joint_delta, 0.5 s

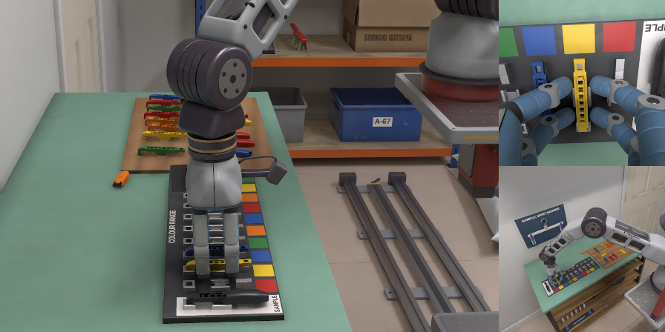R joints -44 58 74 2 49 -47, 758 472 25, -4 0 -100, 2 100 0, 16, tips 18 -16 146, 18 16 146, -18 16 147, -18 -16 147. Torso joints 434. Base. Camera 798 1325 511, -8 -92 -38, -100 8 2

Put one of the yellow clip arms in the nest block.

R500492502500506500501t500500500i500500500m500500500r500499500 B500500500
